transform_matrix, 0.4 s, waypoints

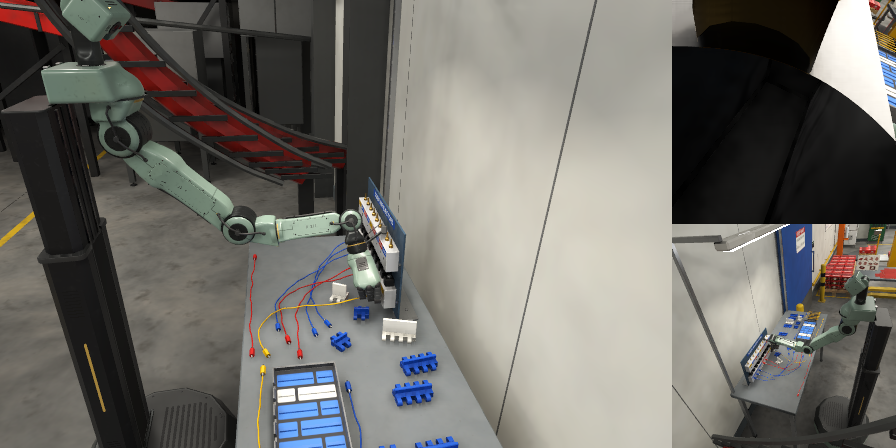R 768 -178 59, 25 16 -95, -9 -98 -19, 0, tips 20 42 129, 24 67 132, 8 54 76, -13 52 67. Base. Camera 388 -1326 885, 19 88 -43, 98 -21 1
matrix: 0.963 -0.089 0.253 0.768 -0.133 -0.978 0.163 -0.178 0.233 -0.191 -0.954 0.059; gripper: 0.000; thumb: 0.020 0.042 0.129; index: 0.024 0.067 0.132; middle: 0.008 0.054 0.076; ring: -0.013 0.052 0.067
base: 0.000 0.000 0.000

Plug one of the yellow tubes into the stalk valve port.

matrix: 0.959 -0.077 0.272 0.782 -0.125 -0.979 0.162 -0.177 0.254 -0.190 -0.948 0.059; thumb: 0.026 0.066 0.114; index: 0.031 0.042 0.113
